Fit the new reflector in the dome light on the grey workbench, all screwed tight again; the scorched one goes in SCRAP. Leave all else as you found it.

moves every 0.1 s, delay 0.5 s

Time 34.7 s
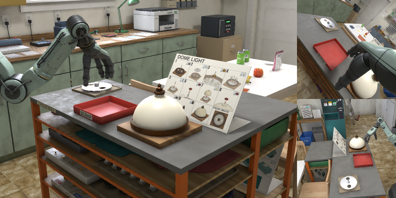C518 R444592609500600500543500590115t519487648i527625649m505626650r484626645e372592577

hold
R500498500
R500493500e500493500
R500486500e499486500
R500481500e500481500
R499477500e502479500
R499475500e503478500
R500478500e501479500
R500480500e500480500
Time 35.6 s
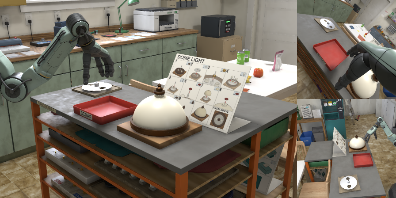C518 R444588609500600500543500590115t519487648i527625649m505626650r484626645e373589577

R500481500e500480500
R500481500e500480500
R500481500e500480500
R500480500e500480500
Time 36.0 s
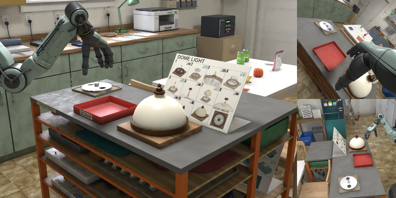C518 R444578609500600500543500590115t519487648i527625649m505626650r484626645e373580577

R500479500e500480500
R500480500e500480500
R499481500e499481500
R499483500e498481500
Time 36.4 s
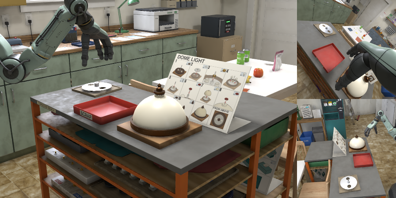C518 R444569609500600500543500591115t519487648i527625649m505626650r484626645e373571577

R500487501e496483500
R500493501e497490500
R500498500
hold
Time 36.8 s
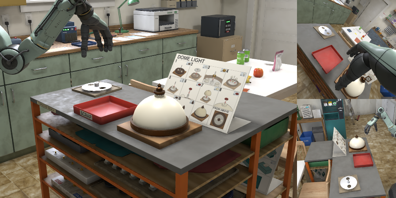C518 R444559609500600500543500590115t519487648i527625649m505626650r484626645e373562577

hold
hold
hold
B500500496
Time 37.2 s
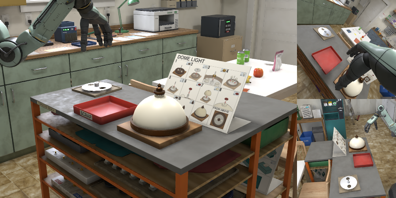C518 R444557609500600500543500590115t519487648i527625649m505626650r484626645e372557577

B502500488
R500500500 B503500477
B504500467
R501500499 B506500458
B507500450
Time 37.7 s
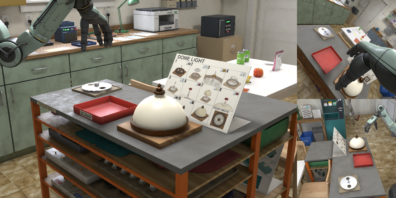C518 R444557609500600500543500590115t519487648i527625649m505626650r484626645e372557577

R500500499 B507500444
B507500440
B508500439
B508500439
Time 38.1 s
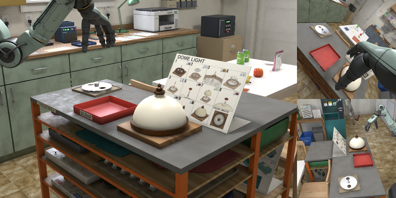C518 R448557599500600500550500587115t519487648i527625649m505626650r484626645e375557572

B508500441
B507500446
B506500452
B506500459
